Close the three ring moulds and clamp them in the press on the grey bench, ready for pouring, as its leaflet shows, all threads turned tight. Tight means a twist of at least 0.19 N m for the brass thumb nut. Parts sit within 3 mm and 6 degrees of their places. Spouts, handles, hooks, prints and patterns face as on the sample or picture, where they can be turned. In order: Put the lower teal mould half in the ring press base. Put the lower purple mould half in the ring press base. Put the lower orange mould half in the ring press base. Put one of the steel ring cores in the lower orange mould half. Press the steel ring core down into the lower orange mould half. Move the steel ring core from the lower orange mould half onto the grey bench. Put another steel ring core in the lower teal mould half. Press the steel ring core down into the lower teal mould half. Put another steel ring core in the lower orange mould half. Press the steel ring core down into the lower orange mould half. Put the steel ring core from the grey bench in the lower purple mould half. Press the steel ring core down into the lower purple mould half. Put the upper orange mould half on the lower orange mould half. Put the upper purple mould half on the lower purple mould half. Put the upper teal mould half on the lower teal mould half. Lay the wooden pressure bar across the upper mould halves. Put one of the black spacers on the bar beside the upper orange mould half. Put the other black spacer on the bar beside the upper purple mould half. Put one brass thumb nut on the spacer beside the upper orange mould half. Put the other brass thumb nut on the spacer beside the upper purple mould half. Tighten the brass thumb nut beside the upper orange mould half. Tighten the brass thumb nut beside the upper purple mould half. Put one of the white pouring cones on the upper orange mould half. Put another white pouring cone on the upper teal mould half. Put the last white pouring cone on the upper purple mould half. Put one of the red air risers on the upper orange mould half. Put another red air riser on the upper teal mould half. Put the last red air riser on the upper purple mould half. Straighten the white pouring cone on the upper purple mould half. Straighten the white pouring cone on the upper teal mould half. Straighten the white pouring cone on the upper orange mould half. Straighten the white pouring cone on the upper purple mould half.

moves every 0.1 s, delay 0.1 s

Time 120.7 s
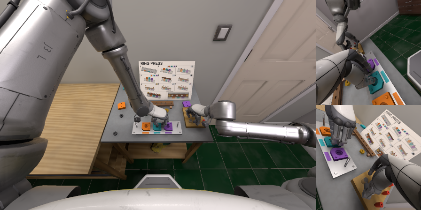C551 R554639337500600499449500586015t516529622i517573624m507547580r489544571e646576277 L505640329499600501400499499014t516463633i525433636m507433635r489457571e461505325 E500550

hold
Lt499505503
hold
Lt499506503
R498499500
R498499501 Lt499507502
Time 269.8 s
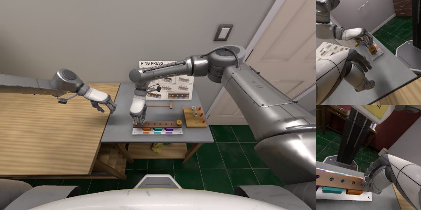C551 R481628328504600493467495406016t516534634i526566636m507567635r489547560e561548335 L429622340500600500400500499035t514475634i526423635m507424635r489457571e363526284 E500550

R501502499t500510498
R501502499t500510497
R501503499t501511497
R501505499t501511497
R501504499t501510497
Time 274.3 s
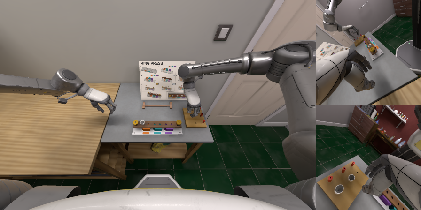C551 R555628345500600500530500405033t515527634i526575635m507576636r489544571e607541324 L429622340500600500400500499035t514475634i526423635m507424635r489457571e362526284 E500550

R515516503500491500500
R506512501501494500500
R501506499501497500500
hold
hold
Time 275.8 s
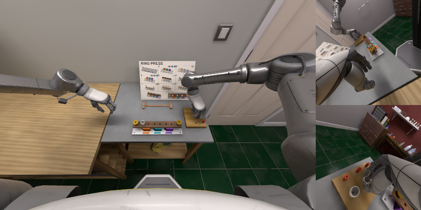C551 R563639347500600500543500410023t515531634i526570635m507570636r489544571e609548323 L429622340500600500400500499035t514475634i526423635m507424635r489457571e362526284 E500550

Rt501503500i500495500m500494499
Rt500502500i499499500m500498499
R501498499t501507498i499498499m500498498r500500499
R501493499t501512497i499497499m500497498r500500497e497494502
R500485499500501500500t501512496i499496498m500496498
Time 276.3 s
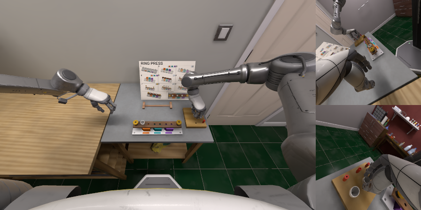C551 R563639347500600500543500410019t515532635i526567636m507566635r489544571e609548323 L429622340500600500400500499035t514475634i526423635m507424635r489457571e362526284 E500550

R497476498500506500500t501511497i499494498m500494498r500500497
R492471497500511500500t501510497r500500497
R480472493500515500500t500510497r500500497
R467476489500518500500t500510497r500500497
R456483486499519500500t500510497r500501497e484492508
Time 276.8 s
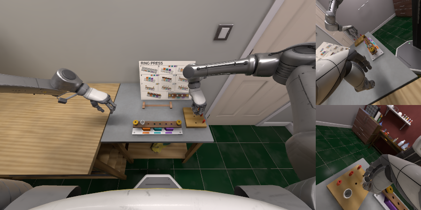C551 R558627346500600501529501404016t516534634i526567635m507565635r489544566e609540322 L429622340500600500400500499035t514475634i526423635m507424635r489457571e362526284 E500550

R450488484499519500500t500510497r500501497e477495512
R447492484499518501500t500510497m499495498r500501497e478500511
R446494483500518501500t500510497e479503510
R446495483500519501500t500510497r500501498e477501510
R447496483500519501500t500510497e475500510
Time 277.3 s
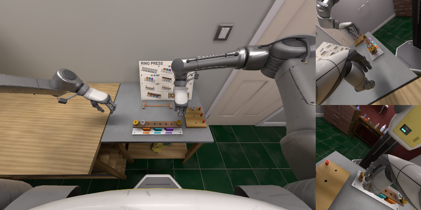C551 R532621338501600500495501400016t516534634i526567635m507565635r489545562e599538327 L429622340500600500400500499035t514475634i526423635m507424635r489457571e363526284 E500550

R447496483500519502500t500510498r499502499e476501509
R449497484500519502500t500510498e477502508
R457500486500519502500t500510498e482502506
R466504489500519502500t500510497e487502504
R479508493500517502500t500510497
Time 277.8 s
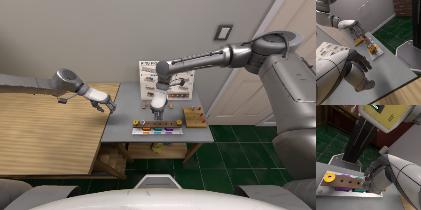C551 R504619330501600500460500408016t516533634i526567635m506565635r489547560e587537331 L429622340500600500400500499035t514475634i526423635m507424635r489457571e363526284 E500550

R490510496500513501500t500510497
R497507498500507501500t500510497
Rt500510497
Rt500510497
Rt500510497
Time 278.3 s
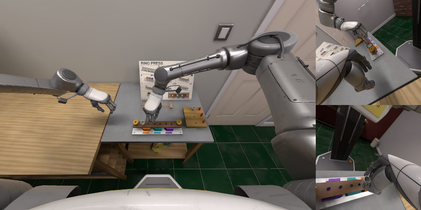C551 R498623328500600500443500418016t516533634i526567635m506565635r488547560e586537332 L429622340500600500400500499035t514475634i526423635m507424635r489457571e363525284 E500550

Rt499510497
R501503499t499510498
R501506499499500500500t499510498
R500508500498500499500t499510498
R500508500t499511497
R500506499t499511497
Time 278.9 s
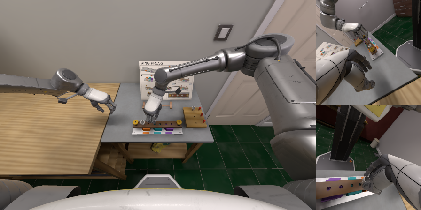C551 R498625329501600498444499417016t516533634i526567635m506565635r488547560e585540332 L429622340500600500400500499035t514475634i526423635m507424635r489457571e363526284 E500550

R501503499t499511497m500496499
R501503499t499510497
R501504499t499510497
Rt499510497m500495498
Rt499510497
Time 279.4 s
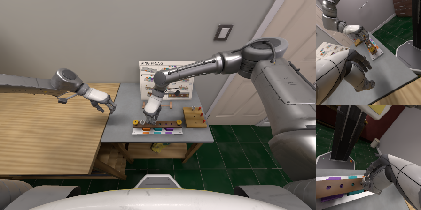C551 R498628329501600498444499417016t516534634i526567635m507565636r488547560e585542333 L429622340500600500400500499035t514475634i526423635m507424635r489457571e363526284 E500550

Rt499510497
Rt499510497
Rt499510497
R501501499t499510497
R501502499t498510497
R501502499t498510497
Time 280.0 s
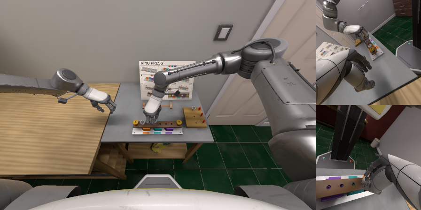C551 R498628329501600498444499417016t516533634i526567635m507565636r488547560e585542333 L429622340500600500400500499035t514475634i526423635m507424635r489457571e363526284 E500550

R501503499t498510497
R501504499t498510497
R501505499t498510497e497504501
R501504499t498510497e497503501
Rt498510498e497502501
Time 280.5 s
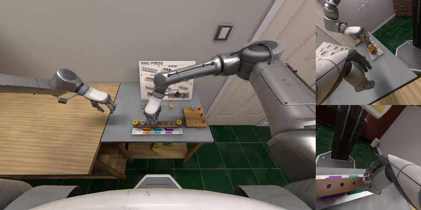C551 R498631329501600498443499418016t516533634i526567635m507565635r488547560e584543333 L429622340500600500400500499035t514475634i526423635m507424635r489457571e363526284 E500550

Rt498510498m500496499
Rt498510498
Rt498514496i499493498m500495498
R501503498t500522492i498489497m499490496r500499501
R501504498t500528489i498486495m499488494
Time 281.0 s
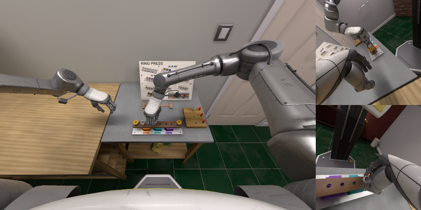C551 R498631329501600498443499418016t516533634i526566635m507565635r488547560e584543333 L429622340500600500400500499035t514475634i526423635m507424635r489457571e363526284 E500550

R501505499t500527489
R501506499t500526490i498485495m500488495r500500499
R501507499t500525490
R502507499t500525490
Rt500525490
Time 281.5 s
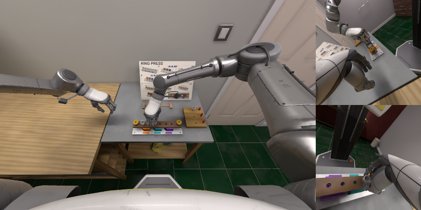C551 R497633329501600498443499418013t516536633i527566635m507564635r489546560e584545333 L429622340500600500400500499035t514475634i526423635m507424635r489457571e363526284 E500550

Rt499525490
Rt499525490
Rt499525490
Rt499519493i497489496m499491496
R501501499t500507498i499496499m500497499
R501500499t500499500i500501500m500501500
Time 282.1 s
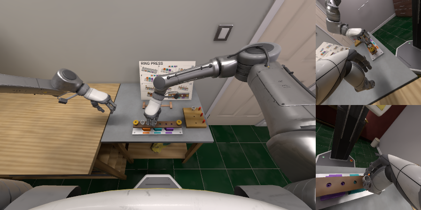C551 R497633329501600498443499418014t516535633i527566635m507564635r489546560e584545333 L429622340500600500400500499035t514475634i526423635m507424635r489457571e363526284 E500550

R502500499
R502500499i500501500m500501500
Rt500500499i500501500
R501498499500500500500t500498500i500503500m500503500
R501492499t499494500i500507500m500509500r500499503
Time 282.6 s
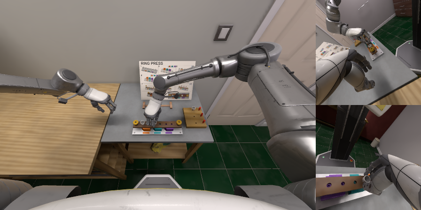C551 R498633329501600498443499418019t516533633i527569636m507566635r489546560e584545333 L429622340500600500400500499035t514475634i526423635m507424635r489457571e363526284 E500550

R502485499t499497501i499502500m500507500r500498505
R506484501500497500500t499495501i499503500m500506500r501498506e502491499
R512487504500495500500i499502500m500503500r501499506e503494499
R522492509500494500500r500499506e510497497
R531496513501493500500
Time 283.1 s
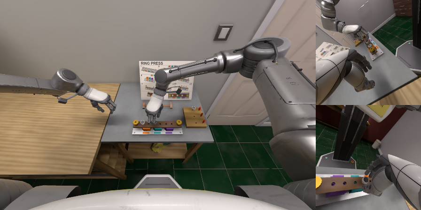C551 R501627331501600498447499415032t515527634i526574636m507575635r489544567e586541332 L429622340500600500400500499035t514475634i526423635m507424635r489457571e363525284 E500550

R539499517501493500500r500500503
R544501519500494500500
R546502520500494500500e521502492
R547503521501493500500e519501492
R547503521501493500500e517504493
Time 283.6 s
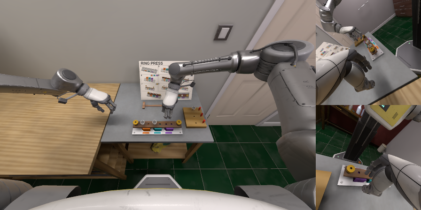C551 R523627341500600499458499409033t515526634i526575636m507576635r489544571e598542328 L429622340500600500400500499035t514475634i526423635m507424635r489457571e362526284 E500550

R547503521500493499500e514503493
R547503521501493499500e512505495
R546503521501493499500e511504494
R545504520501494499500e507504497
R542506518501494499500e506507497
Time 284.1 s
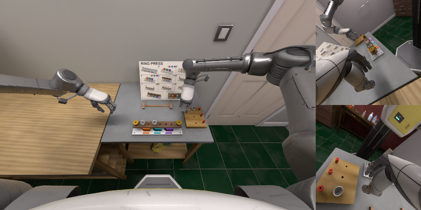C551 R548629353500600500471499404033t515526634i526575636m507576635r489544571e607543324 L429622340500600500400500499035t514475634i526423635m507424635r489457571e362525284 E500550

R535506516501493500500e503506498
R528508512501493500500
R517509507501494499500
R508510502501496499500
R502506500500497499500
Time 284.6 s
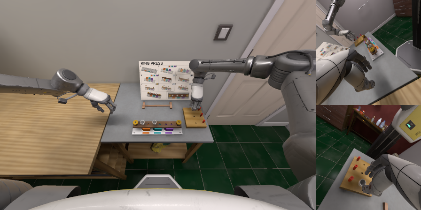C551 R562633360499600500482500402033t515526634i526575636m507576635r489544571e610546322 L429622340500600500400500499035t514475634i526423635m507424635r489457571e362526284 E500550

hold
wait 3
R501500499
hold
hold
R500500499
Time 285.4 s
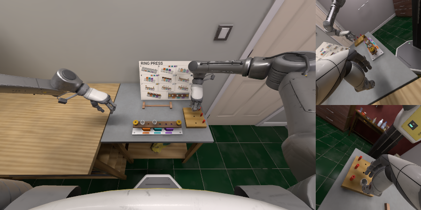C551 R563635360500600500484500401033t515526634i526575636m507576635r489544571e609547323 L429622340500600500400500499035t514475634i526423635m507424635r489457571e362526284 E500550

hold
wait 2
R501505499
R501510499
R501509499
R501506499t500502500i500498500m500498500
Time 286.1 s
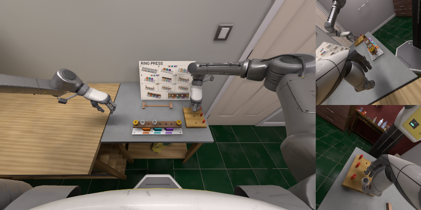C551 R563638360500600500484500401033t515526634i526575636m507576635r489544571e609549323 L429622340500600500400500499035t514475634i526423635m507424635r489457571e362526284 E500550

R501504499t501506500i500494500m500495500
hold
R500500499t501505500i500494500m500495500
Rt501504500i500494500m500495500
Rt501504500i500494500m500495500
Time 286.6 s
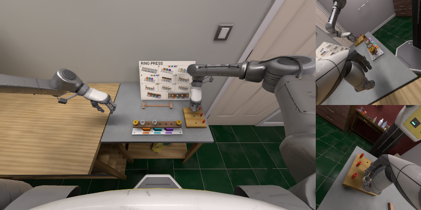C551 R562639360500600500484500401021t516532634i526569636m507570635r489544571e608550323 L429622340500600500400500499035t514475634i526423635m507424635r489457571e362526284 E500550

Rt500499500i500499500m500495500
Rm500495500
R501499499t501505499i499496499m500499499
R501494499t501512497i499494498m500499498r500500498
R501487498500501501500t501510498i499495499m500500499r500500497
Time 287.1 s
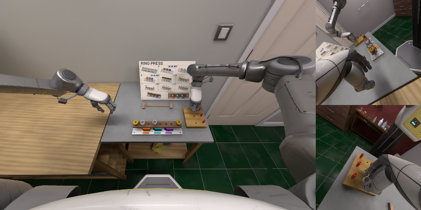C551 R562639360500600500484500401018t515532635i526566636m507566635r489544571e608550323 L429622340500600500400500499035t514475634i526423635m507424635r489457571e362526284 E500550

R499482497500502501500t501509498m500498499r500500497e501489500
R495480495500504500500t501508498i499494499m500497499r500500497
R486482490500506500500t501508498r500500497
R478486484500507500500t501508498r500500497
R470487479500507500500t501509498i499494498r500500497
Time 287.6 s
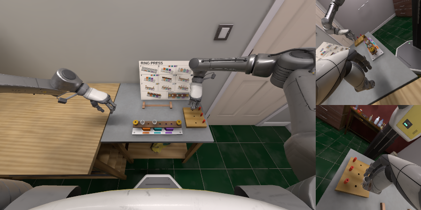C551 R558630357500600500476500403017t516533634i526566636m507566635r489544566e610544322 L429622340500600500400500499035t514475634i526423635m507424635r489457571e362526283 E500550

R463487475500508501500t501510497i499493497m499496498r500501497e496491502
R459488472500508501500t501511497r500501497e493492504
R459489471500508501500t501511497r500501497e491493505
R458490471499508501500t501511497m500496499r500501498e490494505
R459490471499508501500e488494506
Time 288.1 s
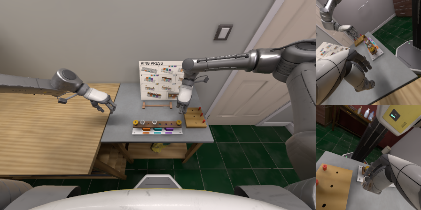C551 R538624343500600501463501407016t516534634i526565635m506566634r489545562e609539323 L429622340500600500400500499035t514475634i526423635m507424635r489457571e363526284 E500550

R460490473500508501500t501511497r500502499
R463492475500508501500t501511497
R469495478500508501500t501511497
R476499482499508501500t501511497
R485504489499507502500t501511497e494501503
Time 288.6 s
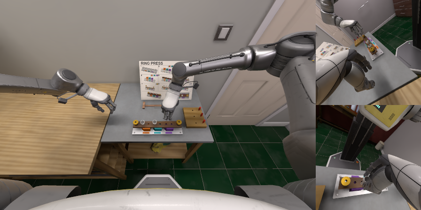C551 R518620330501600501449501414016t516534634i526565635m507566635r489547560e603536326 L429622340500600500400500499035t514475634i526423635m507424635r489457571e363526284 E500550

R493507494500506502500t501511497e496502502
R499505498t501511497e499505501
R501502499t501511497
Rt501511497m500497499
Rt501511497
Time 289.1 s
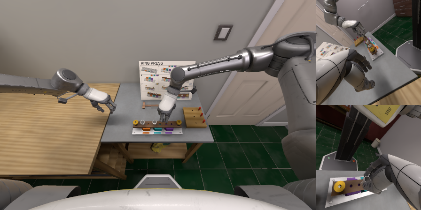C551 R515623328499600500443500418016t516534634i526565635m507566635r489547560e601536326 L429622340500600500400500499035t514475634i526423635m507424635r489457571e363526284 E500550

Rt501511497
R501503499t501511497
R501506499t501511497
R501507499499500499500t501511497i498493498
R501506499t501511497
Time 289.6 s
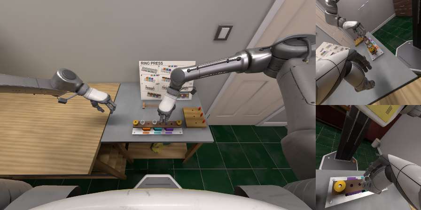C551 R515625328499600500443500418016t516534634i526565635m507566635r489547560e601537326 L429622340500600500400500499035t514475634i526423635m507424635r489457571e363526284 E500550

R501505499t501511497
R501504499t500511497
R501504499t500511497
R501504499t500511497
Rt500511497
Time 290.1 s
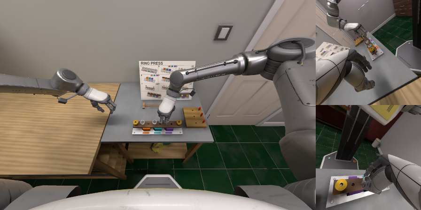C551 R515628328500600499443500418016t516534634i525566636m507566635r489547560e600540327 L429622340500600500400500499035t514475634i526423635m507424635r489457571e363526284 E500550

Rt500511497
Rt500511497
Rt500511497
Rt500511497
Rt500511497
Rt500511497
Rt500511497
Rt500511497
Rt500511497
Rt500511497
Rt500511497
Rt500511497
R501501498t500511497
R501502498t500511497
R501503499t500511497i499492498
R501504499t499511497
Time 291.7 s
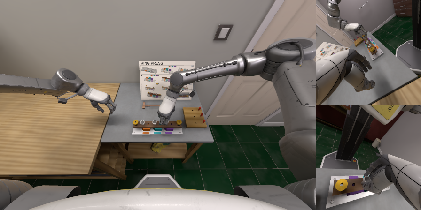C551 R515629328500600499443500418016t516534634i525566636m507566635r489547560e600540327 L429622340500600500400500499035t514475634i526423635m507424635r489457571e363526284 E500550

R501505499t499511497
R501504499t499511497
Rt499511497
Rt499511497
Rt499511497
Rt499511497
R501501499t500518494i498489496m500493497r500499501
R501502499t501527490i497485494m499489495
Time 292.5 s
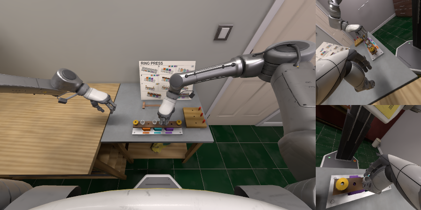C551 R515631328500600499443500418016t516534634i526565636m507566635r489547560e600542327 L429622340500600500400500499035t514475634i526423635m507424635r489457571e363526284 E500550

R501503499t501528489i497484494
R501504499t501528489r500500499
R501506499t501527490m500490496e496503502
R501506499t501527490
R501505499t501527490
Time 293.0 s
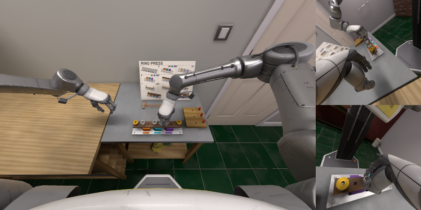C551 R515632328500600499443500418014t516535634i525565636m506565634r489546560e600543328 L429622340500600500400500499035t514475634i526423635m507424635r489457571e363526284 E500550

Rt501527490
R501502499t501527490
Rt501527490
Rt501527490
R501501499t500514496i499492497m500495498
R501499499t500499500i500499500m500499500
Ri500501500m500501500
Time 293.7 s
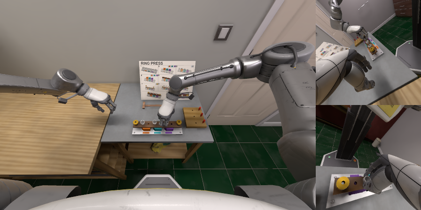C551 R515633328500600499443500418015t516534634i526565635m506565635r489546560e599543328 L429622340500600500400500499035t514475634i526423635m507424635r489457571e363526284 E500550

R501499499
Rt500501500i500501500m500501500
R501499499t500500499i500501500m500501500
R501494499t499496500i499505500m500505500r500500501
R501486499t499494499i499509499m500509500r500498505
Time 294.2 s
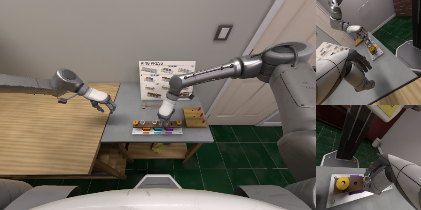C551 R515632328500600499443500418020t515532634i526567636m506567635r489546560e600543327 L429622340500600500400500499035t514475634i526423635m507424635r489457571e363526284 E500550

R505483500500497500500t499495500r500499506
R513486500500491500500t500498500i500504500m500503500r500499506
R525491501500486500500t500501500m500501500r500499507e508497496
R537496503500484500500t501509499i500496500m500496500r500499505e514498493
R547499505500484500500t500501500i501499500m500500501r500499504e519499490
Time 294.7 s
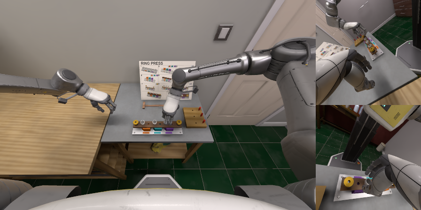C551 R523626329500600500456500410031t515527634i525575636m506575635r489544569e603539326 L429622340500600500400500499035t514475634i526423635m507424635r489457571e363526284 E500550

R553502505500484499500t500503501i501496500m500497501e521498488
R556503505500484499500t500502500i500498500m500498500e523499486
R557503505500484499500t501514496i499492498m500492497r500500497e522500486
R556504505500484499500t500501500i500498500m500498500r499500500e519500487
R555505505501484499500t500505499i500497499m500497499r500500499e519501486
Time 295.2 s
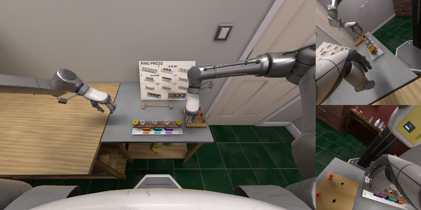C551 R551627332499600500485500401015t517538632i525568634m506568634r489544570e615538318 L429622340500600500400500499035t514475634i526423635m507424635r489457571e362526284 E500550

R550506504501484499500t499493502i500502501m500502501r500500502e515500488
R543507503500484499500
R531509503500485499500i500502501r500500501
R517511501501488499500
R507510500501492499500
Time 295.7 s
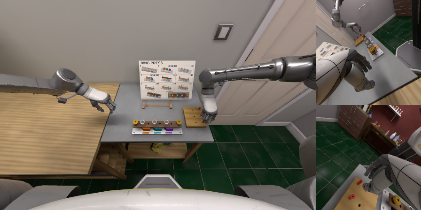C551 R572631335499600500513500401021t516532634i525570635m507570635r489543571e624538312 L429621340500600500400500499035t514475634i526423635m507424635r489457571e362525284 E500550

hold
hold
hold
R501506499500500499500
R501512499
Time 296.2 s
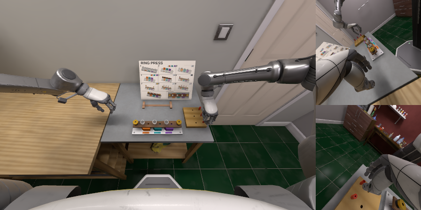C551 R573633335500600501518501402022t516532634i525570635m507570635r489543571e623540312 L429621340500600500400500499035t514475634i526423635m507424635r489457571e362525284 E500550

R500513500
R500509500t500501500i500498500m500499500
R501505499t501504501i500495500m500496501
Ri500495500
R500500499t501504500i500495500m500496500
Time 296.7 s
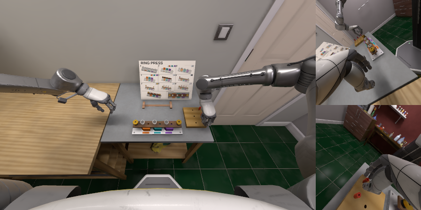C551 R574638335501600500518500402017t516534634i525567636m507568635r489543571e622543313 L429621340500600500400500499035t514475634i526423635m507424635r489457571e362525283 E500550

R500500499t501506500i500494500m500494500
Rt501506500i500494500m500494500
Ri500494500m500495500
Rt500500499i500499500m500494500
R500498499t500502499i500497499m500497499
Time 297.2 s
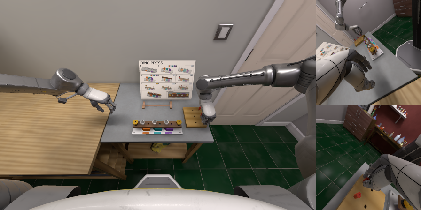C551 R574638335501600500518500402005t517539635i526561636m507560636r489543571e622543313 L429621340500600500400500499035t514475634i526423635m507424635r489457571e362525284 E500550

R500493499t501508498i499496499r500500499
R500485499t502513497i499494498m500498498r500500497
R499474499500501500500t501511497i499495498e500485499
R497466499500502500500t501509497r500500497e499480499
R488463498500502500500t501508498r500500497e495479501
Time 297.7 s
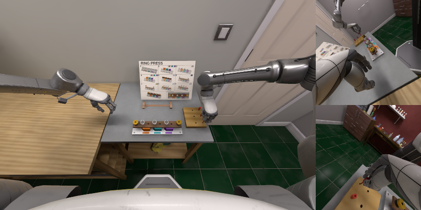C551 R573631335501600501517500401003t517541635i526560636m507559635r489544569e623540312 L429622340500600500400500499035t514475634i526423635m507424635r489457571e362526284 E500550

R477465497500502500500t501508498i498494498m500496498r500500497
R465472496499502500500t501509497i498493498r500500497
R455481496499503500500t501511497r500501497
R449491496t501511496r500501497e468499523
R446497495500502500500t501511496r500501497e462501525
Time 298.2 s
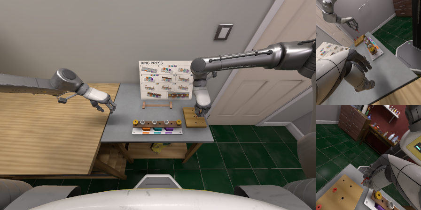C551 R556616334501600501513500401003t517541635i526560636m507559635r489544564e617531316 L429622340500600500400500499035t514475634i526423635m507424635r489457571e362526284 E500550

R445500495500503500500t501511496r500501497e460504524
R446501494500503501500t501511497i498492497e461507521
R446501495500503501500e458508520
R445500495t501510497r500501499e457509518
R445500495500502501500e455509516
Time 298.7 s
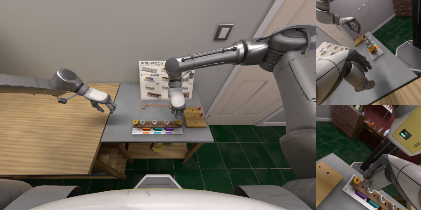C551 R526616331502600500508500400003t517541635i526560636m507559635r489545561e596533328 L429622340500600500400500499035t514475634i526423635m507424635r489457571e363526284 E500550

R446502495500503501500e455508513
R447502495500503502500e456507510
R450503495501502502500
R457505496501502501500
R466507497500503501500
